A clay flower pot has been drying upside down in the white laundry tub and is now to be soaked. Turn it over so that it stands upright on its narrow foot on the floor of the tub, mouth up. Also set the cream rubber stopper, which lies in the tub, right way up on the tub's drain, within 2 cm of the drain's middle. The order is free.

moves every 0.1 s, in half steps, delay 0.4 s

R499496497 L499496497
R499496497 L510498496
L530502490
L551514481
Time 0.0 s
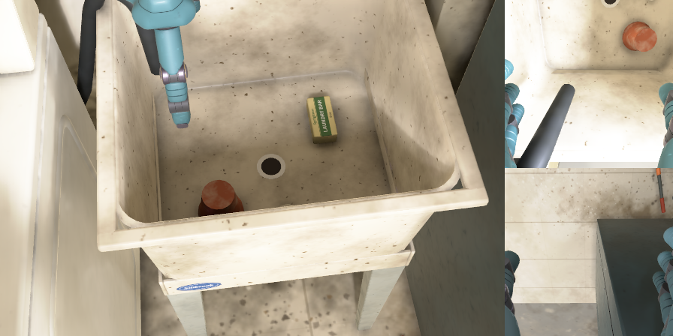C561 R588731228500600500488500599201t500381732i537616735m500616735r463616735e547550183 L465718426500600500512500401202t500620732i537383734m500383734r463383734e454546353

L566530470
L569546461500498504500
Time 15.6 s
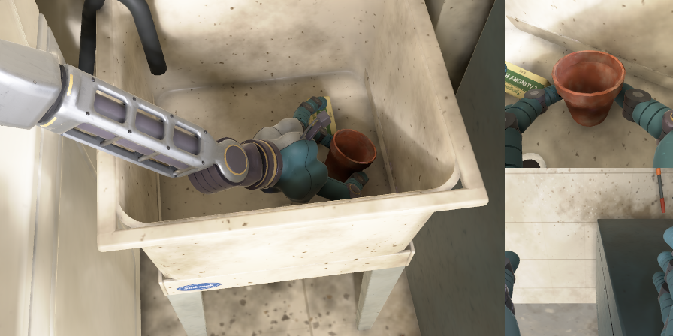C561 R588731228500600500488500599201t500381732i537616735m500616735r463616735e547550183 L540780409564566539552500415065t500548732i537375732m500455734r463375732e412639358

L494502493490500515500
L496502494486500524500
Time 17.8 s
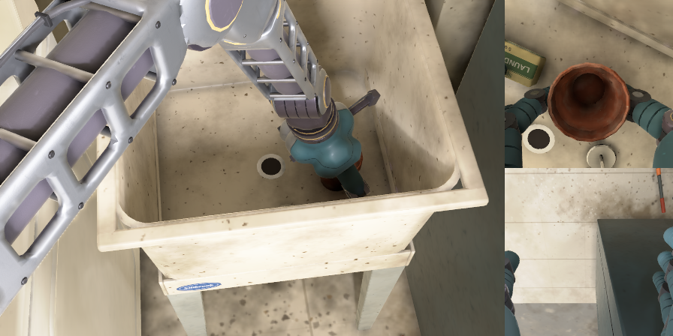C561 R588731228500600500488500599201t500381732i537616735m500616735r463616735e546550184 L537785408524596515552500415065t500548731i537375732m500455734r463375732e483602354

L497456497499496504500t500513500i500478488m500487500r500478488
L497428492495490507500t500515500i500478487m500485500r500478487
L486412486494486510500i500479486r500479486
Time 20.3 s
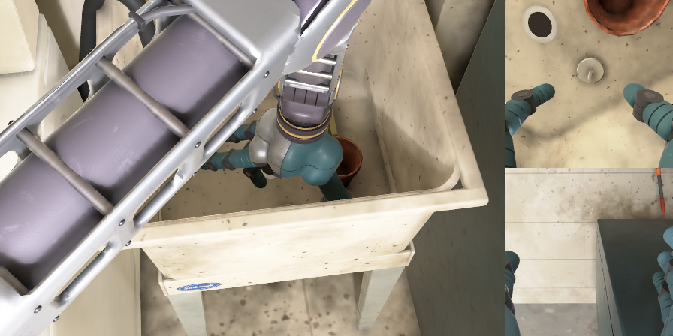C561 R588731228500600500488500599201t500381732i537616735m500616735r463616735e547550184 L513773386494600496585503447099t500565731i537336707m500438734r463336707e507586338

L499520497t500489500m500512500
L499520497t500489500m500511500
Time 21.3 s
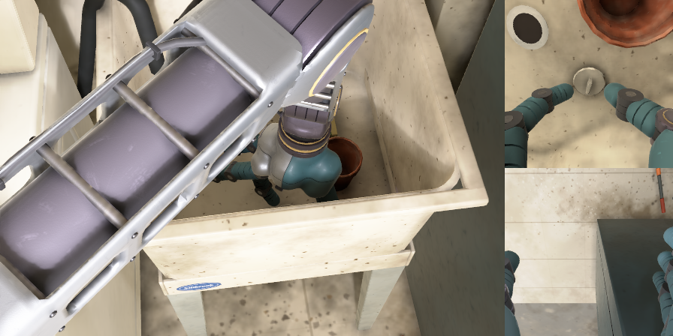C561 R588731228500600500488500599201t500381732i537616735m500616735r463616735e546550184 L514785386493600495585503447043t500537732i537338708m500466734r463338708e508598338

L498496499t500498500i500500501m500501500r500500501
Lt500497499i500501501m500503499r500501501
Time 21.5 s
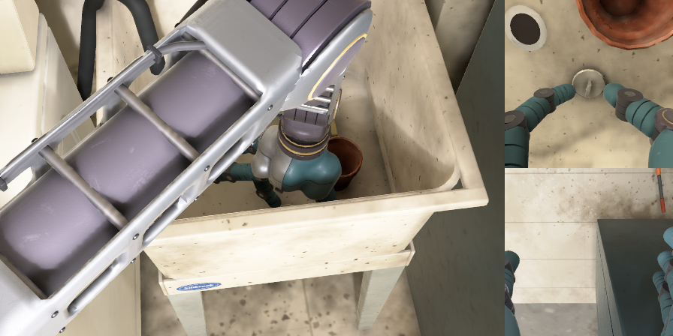C561 R588731228500600500488500599201t500381732i537616735m500616735r463616735e546550184 L514786386493600495585503447038t500535731i537336706m500468734r463336706e508600338

Lt500495499i500504503m500506498r500504503
Lt500499501i500500499m500501501r500500499
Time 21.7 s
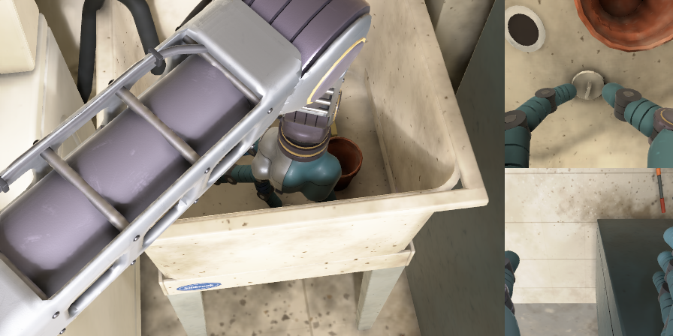C561 R588731228500600500488500599201t500381732i537616735m500616735r463616735e546550184 L514787386493600495585503447037t500535732i537335706m500469734r463335706e508601338

Lt500497501m500502502
L499496497t500497501m500501502
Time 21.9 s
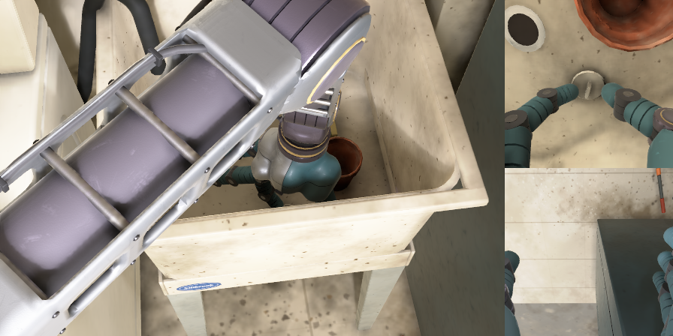C561 R588731228500600500488500599201t500381732i537616735m500616735r463616735e546550184 L514787386493600495585503447032t500533731i537336707m500472734r463336707e507601338

Lt500495500m500505500
Lt500495500m500506500
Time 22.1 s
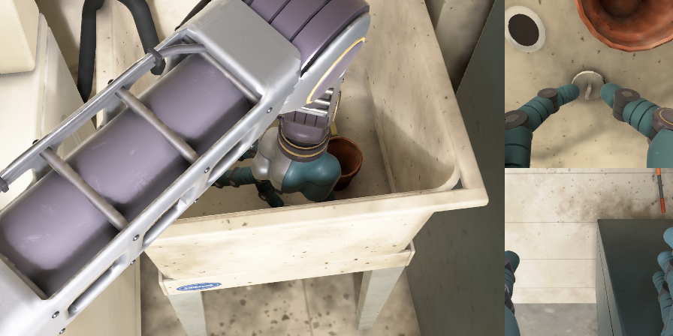C561 R588731228500600500488500599201t500381732i537616735m500616735r463616735e547550184 L514787386493600495585503447027t500531731i537342712m500475733r463342712e507601338

Lt500495500m500505500
L498496499t500495500m500505500
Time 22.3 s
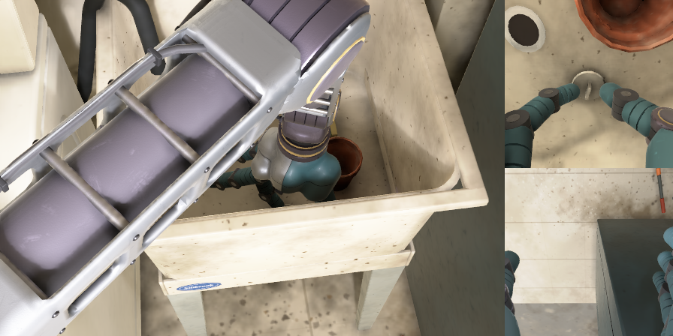C561 R588731228500600500488500599201t500381732i537616735m500616735r463616735e547550184 L514787386493600495585503447027t500530732i537343713m500475735r463343713e507601338

Lt500495500m500506500
Lt500495500m500506500
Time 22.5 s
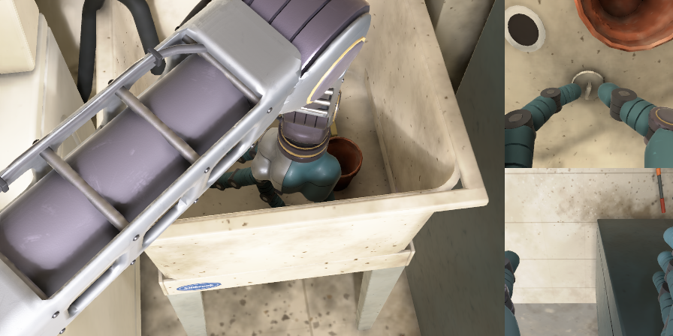C561 R588731228500600500488500599201t500381732i537616735m500616735r463616735e547550184 L514787386493600495585503447021t500527732i537343713m500478735r463343713e507601338

Lt500495500m500506500
Lt500495500m500506500
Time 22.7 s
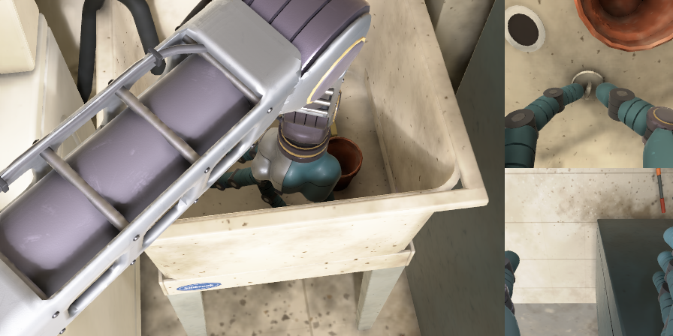C561 R588731228500600500488500599201t500381732i537616735m500616735r463616735e547550184 L514787386493600495585503447015t500525732i537343713m500481735r463343713e507601338

Lt500499500m500502499
Lt500497499i500494495m500506497r500494495
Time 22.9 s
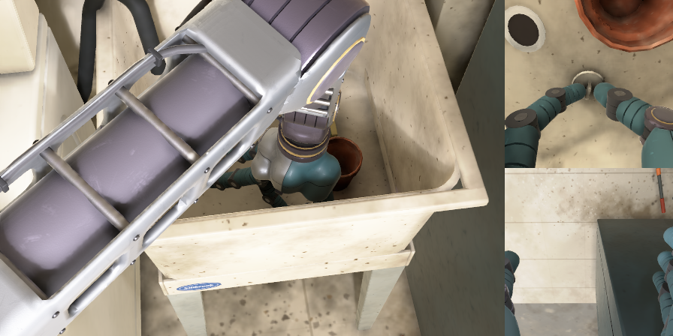C561 R588731228500600500488500599201t500381732i537616735m500616735r463616735e547550184 L514787386493600495585503447009t500522732i537343713m500484735r463343713e507601338

Lt500494497i500499499m500510495r500499499
Lt500493496i500505504m500512494r500505504
Lt500493497i500511509m500511495r500511509
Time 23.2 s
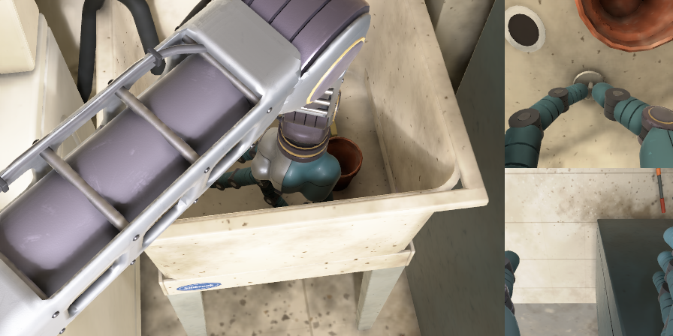C561 R588731228500600500488500599201t500381732i537616735m500616735r463616735e546550184 L514787386493600495585503447004t500519732i537343713m500487735r463343713e507601338

Lt500493497i500510508m500512495r500510508
Li500510507r500510507
